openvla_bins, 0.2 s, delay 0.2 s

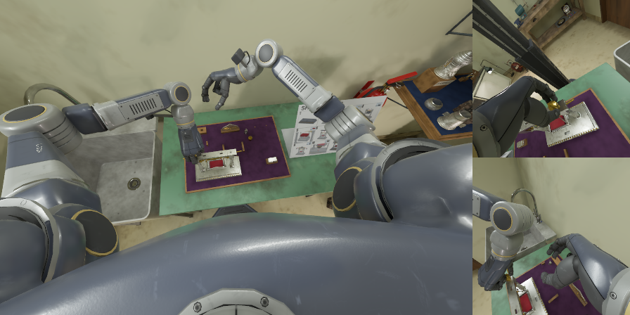R -87 -199 566, -42 74 52, -75 -61 26, 40, tips 15 19 124, 24 74 125, 6 75 125, -10 40 66, -21 39 60. L -171 -9 624, 0 38 93, -21 -91 37, 15, tips 17 -31 124, 24 -61 125, 7 -62 124, -10 -41 56, -22 -41 51. Base. Head -9 67. Camera 824, 0 -38 -92

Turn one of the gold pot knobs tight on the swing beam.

128 128 128 128 128 128 107 128 128 128 128 128 128 128 128 128 128 128 128 128 128 128 128 128 128 127 129 131 0 127 128 129 128 128 128 128 128 128 128 128 128 128 128 128 128 128 128 128 128
